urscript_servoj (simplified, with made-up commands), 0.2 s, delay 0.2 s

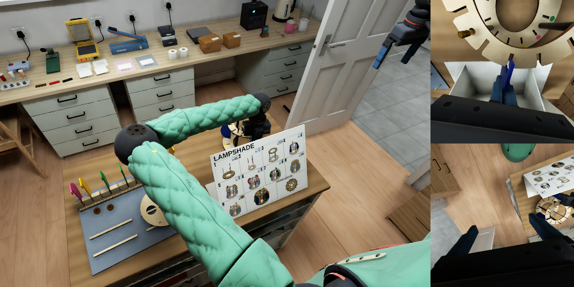R joints 144 63 -121 113 -63 99 -135, 630 -393 536, 0 0 -100, 0 100 0, 110. L joints 91 28 -102 101 99 -84 -117, 710 8 146, -19 3 -98, -15 -99 0, 3. Torso joints 750. Base. Camera 107 410 970, 61 -22 -76, -31 -95 3
right: servoj([2.5133, 1.1068, -2.1128, 1.9640, -1.0976, 1.7211, -2.3599])
right: rq_move(0)
left: servoj([1.5937, 0.4881, -1.7750, 1.7706, 1.7230, -1.4595, -2.0397])
left: rq_move(248)
set_torso([0.750])
set_base([0.000, 0.000, 0.0000])

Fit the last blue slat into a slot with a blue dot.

left: servoj([1.5924, 0.4928, -1.7802, 1.7833, 1.6279, -1.4032, -2.0207])
left: rq_move(255)
